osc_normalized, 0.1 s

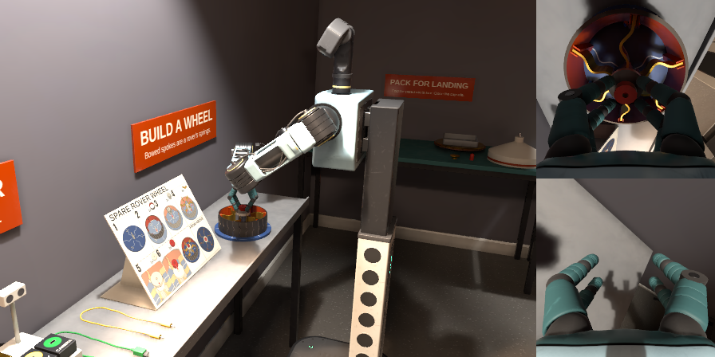R 465 -291 166, 66 -10 -74, 44 -75 49, 69, tips 19 -43 131, 19 43 131, -19 43 131, -19 -43 131. L 410 -6 99, 1 1 -100, -99 -11 -1, 27, tips 19 21 131, 19 -21 131, -19 -22 131, -19 22 131. Base. Camera -266 1591 762, 32 -90 -30, -94 -34 2

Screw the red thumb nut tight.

[0.000, 0.000, 0.000, 0.000, 0.000, 0.000, -0.25, 0.000, 0.000, 0.000, 0.000, 0.000, 0.000, 0.000, 0.000, 0.000, 0.000, 0.000, 0.000, 0.000, 0.000, 0.000, 0.008, 0.000, 0.321, 0.52, 0.000, 0.000, 0.000, 0.000, 0.000, 0.000, 0.000, 0.000, 0.000, 0.000, 0.000, 0.000, 0.000, 0.000, 0.000]
